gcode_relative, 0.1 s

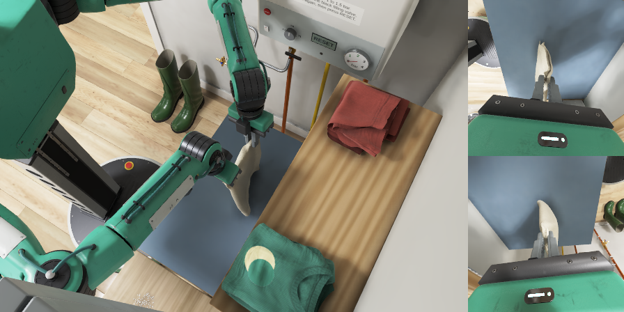R 603 47 1152, 17 14 -97, -97 20 -14, 8. L 624 170 1152, 9 -19 -98, 97 -21 13, 10. Base. Camera 816 -273 2142, -20 35 -91, 92 38 -6

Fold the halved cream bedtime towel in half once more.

T1 G91 G1 X0.0 Y0.0 Z0.0 A0.0 B0.0 C0.0 S5.0
T2 G91 G1 X0.0 Y0.0 Z0.0 A0.0 B0.0 C0.0 S5.9
